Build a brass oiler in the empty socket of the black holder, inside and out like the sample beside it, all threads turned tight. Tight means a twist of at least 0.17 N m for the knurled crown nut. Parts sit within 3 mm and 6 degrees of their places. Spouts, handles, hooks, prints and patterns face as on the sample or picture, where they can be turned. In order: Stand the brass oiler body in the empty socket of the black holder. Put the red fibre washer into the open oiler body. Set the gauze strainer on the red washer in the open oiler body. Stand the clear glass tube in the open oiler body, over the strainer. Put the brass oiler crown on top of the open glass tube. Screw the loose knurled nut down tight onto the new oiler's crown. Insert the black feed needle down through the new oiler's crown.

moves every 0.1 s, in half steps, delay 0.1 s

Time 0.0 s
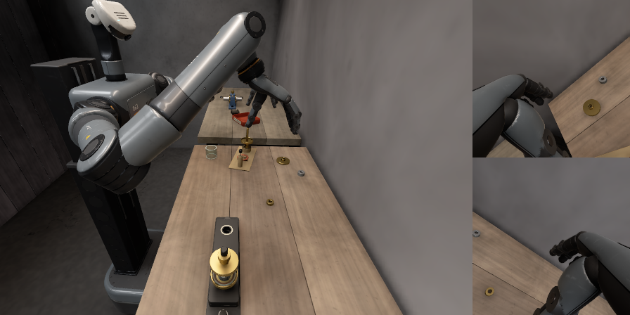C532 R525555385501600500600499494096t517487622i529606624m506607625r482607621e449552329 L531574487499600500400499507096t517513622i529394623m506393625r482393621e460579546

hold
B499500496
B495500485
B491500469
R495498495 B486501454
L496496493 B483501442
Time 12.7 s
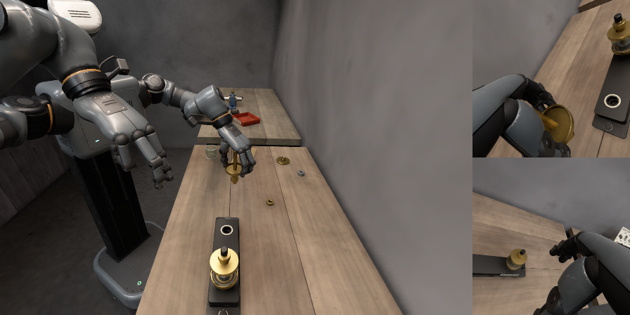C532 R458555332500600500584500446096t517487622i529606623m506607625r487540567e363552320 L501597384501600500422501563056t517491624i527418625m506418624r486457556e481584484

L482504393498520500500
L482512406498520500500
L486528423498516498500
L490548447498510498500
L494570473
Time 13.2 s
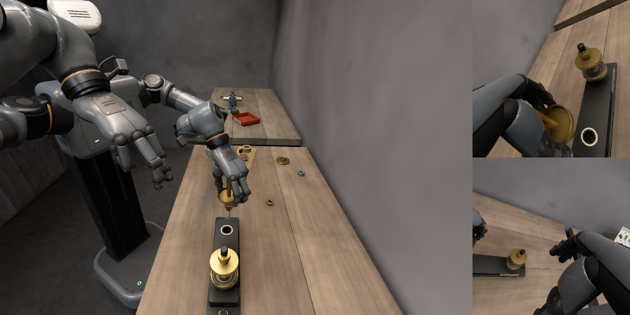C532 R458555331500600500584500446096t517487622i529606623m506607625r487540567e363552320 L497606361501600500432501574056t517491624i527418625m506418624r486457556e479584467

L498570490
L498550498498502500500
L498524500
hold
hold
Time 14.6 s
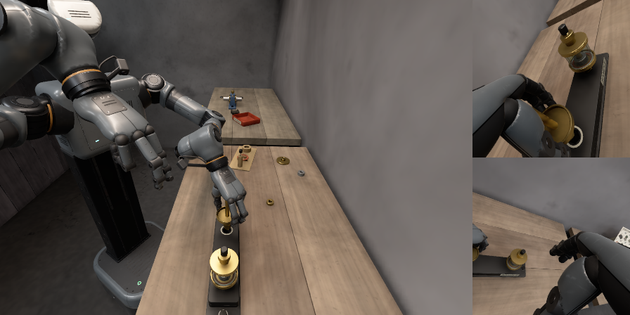C532 R458555332500600500584500446096t517487622i529606623m506607625r487540567e363552320 L496617360501600498432502573056t517491624i527418625m506418624r486457556e477590468

L498502500
L500500500
L500500500
L498502502
L498504502
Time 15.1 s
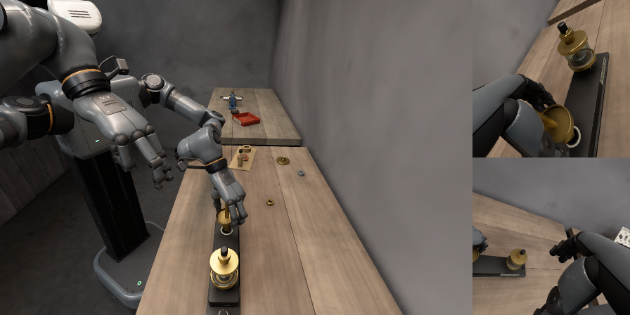C532 R458555331500600500584500446096t517487622i529606623m506607625r487540567e363552320 L496619360501600498431502573056t517490624i527418625m506418625r486457556e477590469

L498506500
L498510500
L498516500
L498516500
L498512500
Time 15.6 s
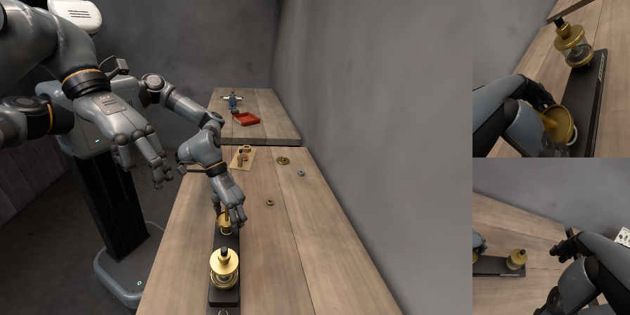C532 R458555332500600500584500446096t517487622i529606623m506607625r487540567e363552320 L496622360501600498431502573056t516490624i527418625m506418625r486457556e476592469

L500504500
hold
hold
R496510501500502500500 L498500500t502481498i499509499m500510498
R492526500500504500500 L498500500500498500500t501494500i500503500m500503500
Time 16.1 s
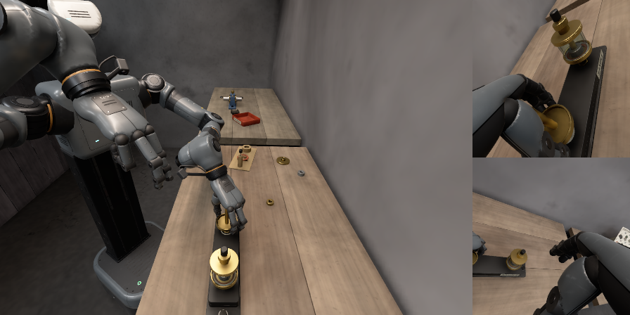C532 R458555332500600500584500446096t517487622i529606623m506607625r487540567e363552320 L496624360501600498431502573056t516491624i527418625m506418625r486457556e476593469

R487550497500508500500 Lt500501500i500499500m500499500
R482572492500512500500 Lt500501500i500499500m500499500
R479590490500512500500 Lt500501500i500498500m500498500
R477596491500514500500 L500498502500498502500t500502500i500498500m500498500
R478592493500514500500 Lt500505500i501494500m500494500r500501502
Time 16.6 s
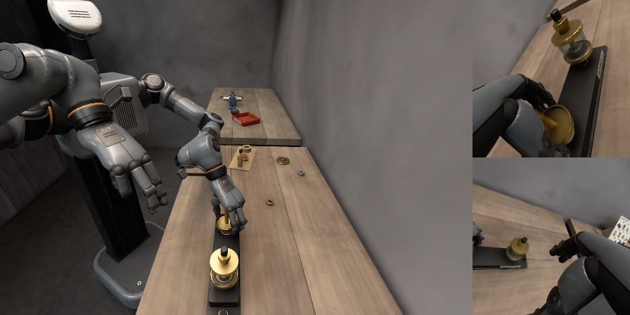C532 R453577330500600500578500437096t517487622i529606623m506607625r487540567e353558319 L496624360500600498430502572062t516494624i527415625m506415625r486457556e476593469

R481580496500512500500 L500496500m500493500r500501505
R487558497500510502500 L500486500m500495500r500501505
R493536497 L500470502t500501500r500501505
R496516499500502500500 L500444502r500501505
L498420500r500501505
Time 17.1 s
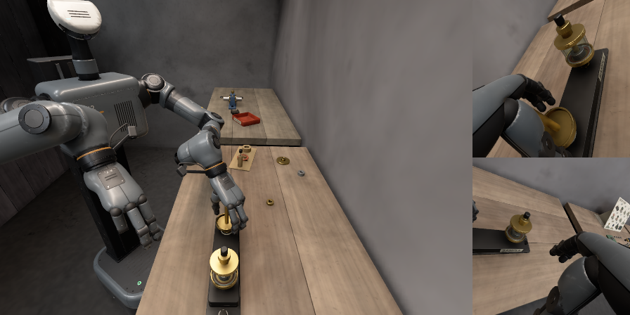C532 R450591329500600500573500432096t517487622i529606623m506607625r487540567e347561319 L496617360500600498430501571072t516498624i528410625m506409625r487459563e477590468

L498402500e517454484
L499396504t500498500i500502500m500502500
L504406526t501497500m500501499
L508428554502498500500t501489500i500506500m500505499r500500498
L512464581t500499500i500501500m500501500r500500501
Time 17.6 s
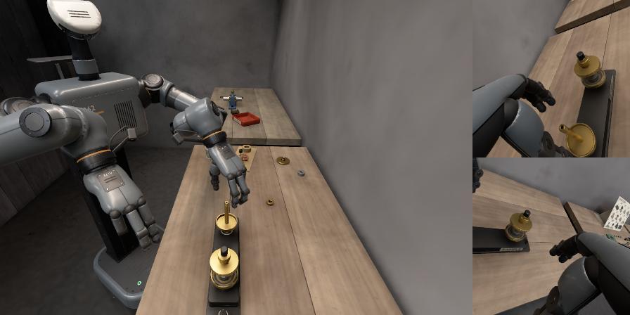C532 R450591329500600500573500432096t517487622i529606623m506607625r487540567e347561319 L496594364500600498430502571068t517496624i527412625m506411625r487459566e481581469

L515496601500496500500t500491500i500505500m500506500r500500499
L515512609t500503500i500498500m500499500r500500501
L515514609502496500500m500499500
L514516608e487508606
L514516608502498500500
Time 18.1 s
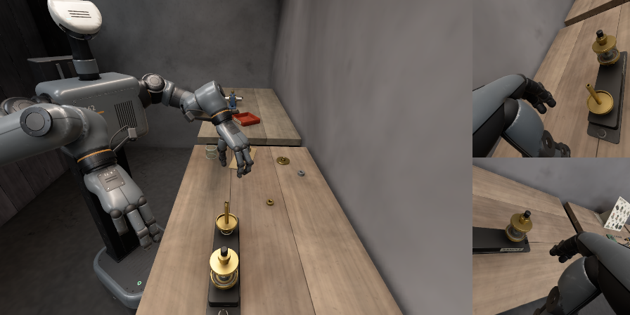C532 R450590329500600500573500432096t517487622i529606623m506607625r487540567e347561319 L500593392501600498428502569064t517493624i527413625m506412624r487460566e480585495

L514516608500496502500
L514514608500496502500
L514514608502496500500
L514514606
L514512606502498500500
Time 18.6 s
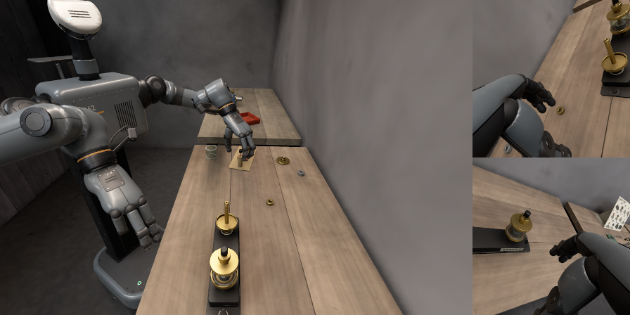C532 R450590329500600500573500432096t517487622i529606623m506607625r487540567e347561319 L505598424501600498426502567065t517494624i527412625m506412625r487459566e469585524

L514512606502496500500
L514514606
L516514607502496502500
L516514607
L514516608502496500500
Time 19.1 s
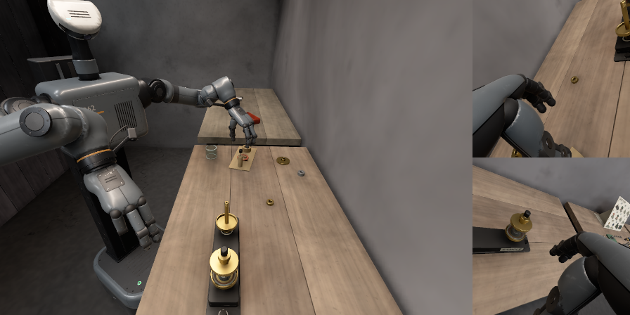C532 R450590329500600500573500432096t517487622i529606623m506607625r487540567e347561319 L509601453501600498424502565065t517494624i527412625m506412625r487459566e449587543

L514524606502494500500
L514536597
L511564567
L506590534
L503598512
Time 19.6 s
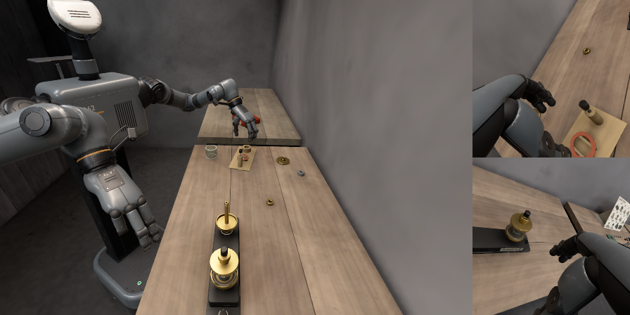C532 R450590329500600500573500432096t517487622i529606623m506607625r487540567e347561319 L512612473502600499422502563065t517494624i527412625m506412625r487459566e430596548

L500588502
L500564498
L500540500
L500518500
hold
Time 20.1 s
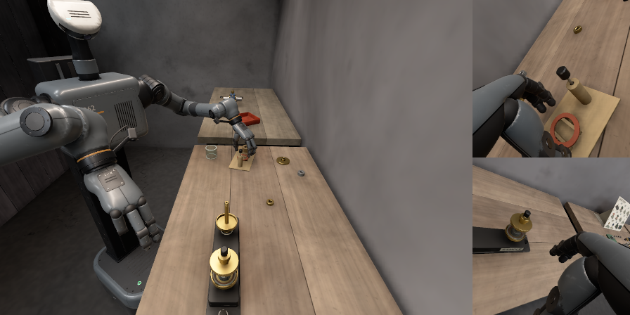C532 R450590329500600500573500432096t517487622i529606623m506607625r487540567e347561319 L512630474501600499422502563065t517494624i527412625m506412625r487459566e426599547

hold
hold
L500504498
L498510498
L498518498
L500524498
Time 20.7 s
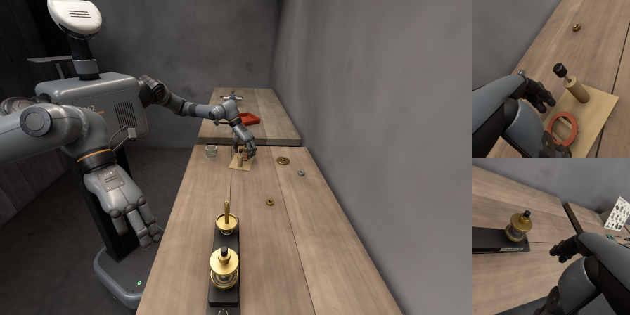C532 R450590329500600500573500432096t517487622i529606623m506607625r487540567e347561319 L512632473501600499422502563065t517494624i527412625m506412625r487459566e425600547

L500520498
L500512500
L500506500
hold
hold
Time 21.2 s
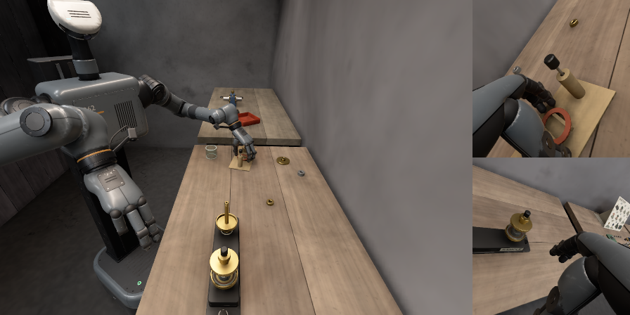C532 R450590329500600500573500432096t517487622i529606623m506607625r487540567e347561319 L512636473502600499422502563065t517494624i527412625m506412625r487459566e425601546

Lt500498500i500503500m500503500
Lt500496500i500505500m500505500
Lm500505500
Lt500496500i500505500m500505500
Lt500496500i500505500m500505500
Lt500496500i500505500m500505500
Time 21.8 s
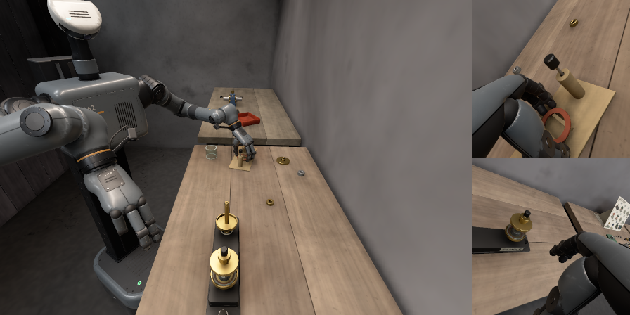C532 R450590329500600500573500432096t517487622i529606623m506607625r487540567e347561319 L512636473502600499422502563054t517489624i527419625m506419625r487459566e425601546

Lt500501500i500505500m500505500
Li500499500m500502500
Lt500496500i500501500
Lt500493500i500501500r500500497
Lt500492500i500503500
Lm500502500r500500497
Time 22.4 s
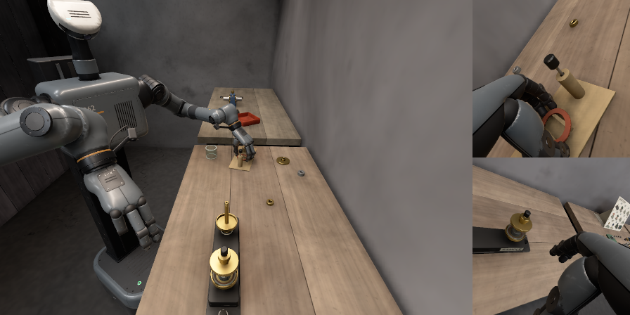C532 R450590329500600500573500432096t517487622i529606623m506607625r487540567e347561319 L512636473502600499422502563051t517488624i527420625m506421625r487459564e425601546

Lm500503499r500500497
Lt500495499r500500497
hold
L500498500
L500486500r500499499
